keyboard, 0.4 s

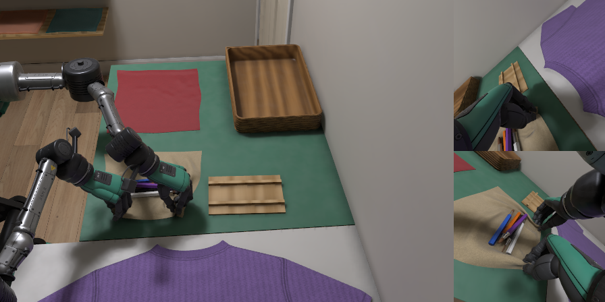R -270 915 795, -1 100 0, 100 1 3, 0, tips 13 39 125, 21 49 125, 4 49 125, -12 47 122, -28 49 109. L -126 916 793, -1 100 -1, -100 -1 -4, 0, tips 15 -40 125, 22 -51 126, 3 -50 125, -12 -47 122, -28 -49 109. Base. Camera 937, 0 68 74, 100 0 0

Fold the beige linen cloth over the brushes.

R> r25 w16 L> r25 w15
